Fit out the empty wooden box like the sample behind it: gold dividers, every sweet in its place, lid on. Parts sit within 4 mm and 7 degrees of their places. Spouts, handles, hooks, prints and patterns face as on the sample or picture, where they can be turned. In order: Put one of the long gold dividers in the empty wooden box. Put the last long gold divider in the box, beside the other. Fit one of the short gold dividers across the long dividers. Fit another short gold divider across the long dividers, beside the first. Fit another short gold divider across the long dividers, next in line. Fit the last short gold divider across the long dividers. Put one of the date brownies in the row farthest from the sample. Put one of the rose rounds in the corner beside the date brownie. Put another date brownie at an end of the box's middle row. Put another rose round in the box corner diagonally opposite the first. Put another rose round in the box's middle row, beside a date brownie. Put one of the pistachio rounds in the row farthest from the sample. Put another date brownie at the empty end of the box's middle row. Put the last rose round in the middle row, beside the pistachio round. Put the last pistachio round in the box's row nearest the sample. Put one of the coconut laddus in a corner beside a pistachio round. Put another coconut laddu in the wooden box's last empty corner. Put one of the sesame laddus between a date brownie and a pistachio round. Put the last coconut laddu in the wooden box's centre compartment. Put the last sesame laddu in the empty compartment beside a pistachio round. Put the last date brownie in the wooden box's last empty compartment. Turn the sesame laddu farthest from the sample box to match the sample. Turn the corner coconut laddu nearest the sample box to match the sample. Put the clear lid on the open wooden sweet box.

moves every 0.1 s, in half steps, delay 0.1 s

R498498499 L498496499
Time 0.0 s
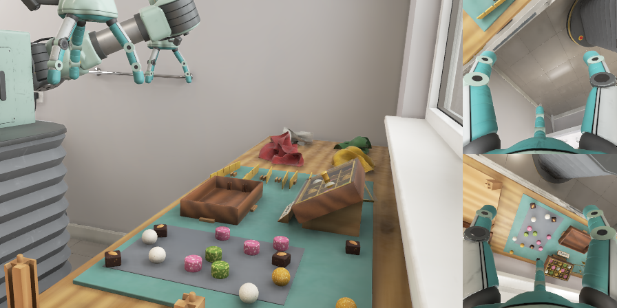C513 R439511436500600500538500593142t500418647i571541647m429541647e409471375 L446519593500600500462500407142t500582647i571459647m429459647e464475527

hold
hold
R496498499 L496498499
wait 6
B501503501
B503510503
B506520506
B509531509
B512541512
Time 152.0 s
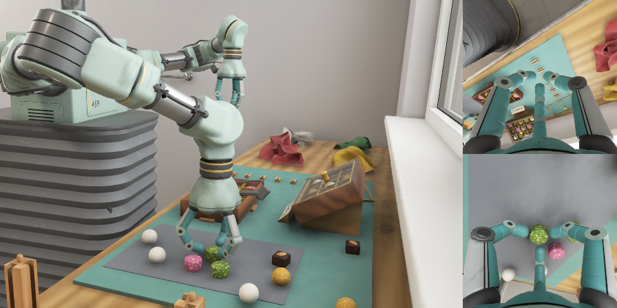C513 R494590435500600500463500407035t500474633i521512633m478513633e439500402 L500540597501600500531500595015t500515647i514492647m487492647e470502656

R498498499t500504500i495497500m505497500
Rt500503500i495497500m505497500
Rt500503500i495497500m505497500
Rt500500499i498499499m502499499
Rt500502498i496498497m504498497
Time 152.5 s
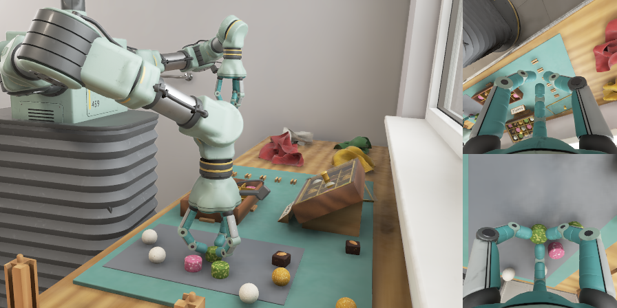C513 R494590435500600500463500407024t500478634i516509634m483509634e439500402 L500540597501600500531500595015t500515647i514492647m487492647e470502656

R498494507i496498496m504498496
R499482517500498500500t500503498
R497460540500494500500
R496436566500488500500
R496426593500482500500
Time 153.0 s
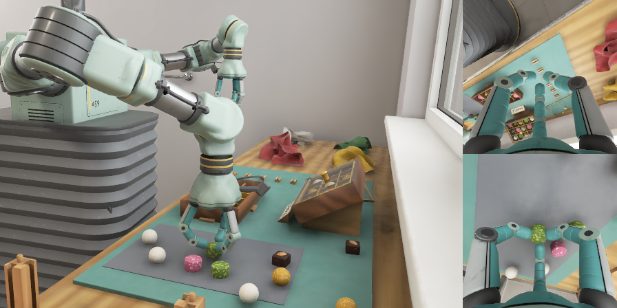C513 R494588438500600500464500407024t500477633i516509633m483510633e440499403 L501540596500600500531500595015t500515647i514492647m487492647e470502656

R497434616500478500500
R497456630500476500500
R497476637500474500500
R497492637500474500500
R497496637500474500500e576492582
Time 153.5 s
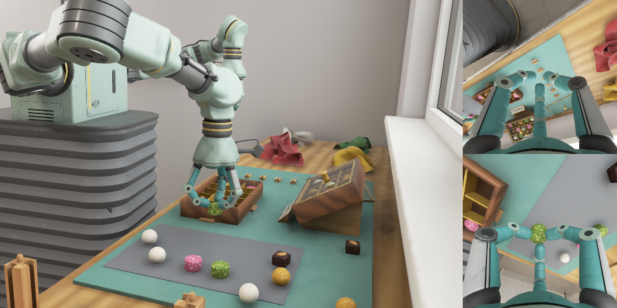C513 R494576465500600499481500402024t500477633i516509632m483510633e453491416 L500540597500600500531500595015t500515647i514492647m487492647e470502656

R497498637502474499500e574494589
R495498637502474499500
R494498635502474501500
R496498635500474500500
R497498632500476500500i497498498m504497498
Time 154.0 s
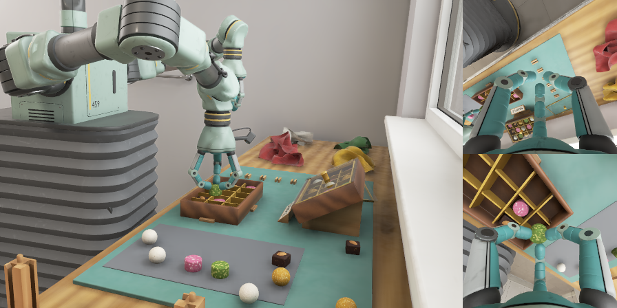C513 R493576495500600500501500400024t500477633i516509632m483510633e469490438 L500540597500600500531500595015t500515647i514492647m487492647e470502656

R497498630502476499500
R495498616502478499500
R495498595502482499500
R495504568500486500500
R498514542
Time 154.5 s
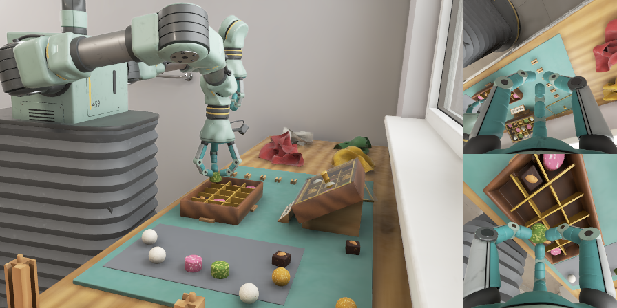C513 R492576519500600500516500401024t500477633i516509632m483510633e476491456 L501540597500600500531500595015t500515647i514492647m487492647e470502656

R498524521
R498530507502498499500
R496530501
R498528499m503496497
R498520499
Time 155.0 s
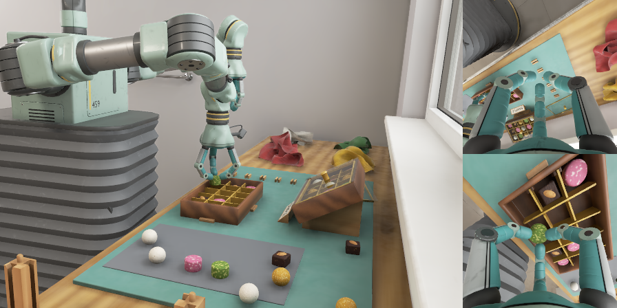C513 R492582525500600500520500402024t500477633i516509632m483510633e478496462 L501540597500600500531500595015t500515647i514492647m487492647e470502656

R498512499
R498506499
Rt500503498i499498499m502498498
hold
hold
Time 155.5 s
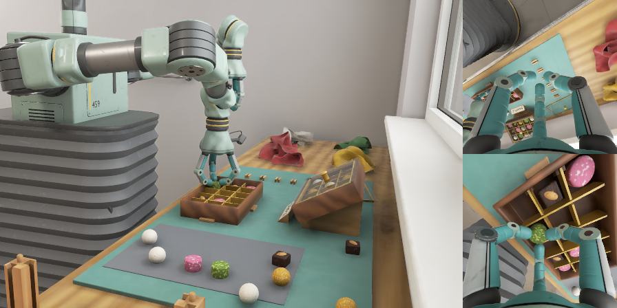C513 R492585525500600500520500402024t500477633i516509632m483509632e478498462 L500540597500600499531500595015t500515647i514492647m487492647e470502656

hold
hold
R498498499
R498500499i497498499m503498499
hold
R498500499t500502499i498498499m502499499
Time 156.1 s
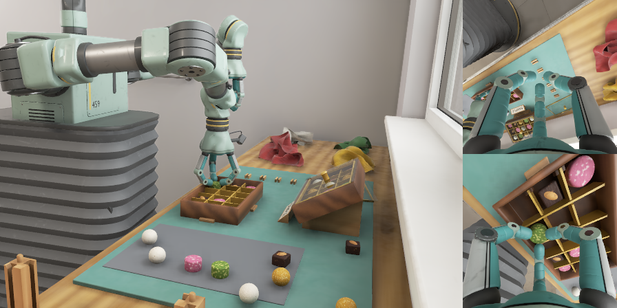C513 R492585525500600500520500402024t500478632i517509633m483509632e478498462 L500540597500600500531500595015t500515647i514492647m487492647e470502656

Rt500501499i499499499m501500499
Rt500499500i501500500m499500500
Rt500497500i502501500m498501500
Rt500496500i503502500m496502500
Ri506504500m495504500
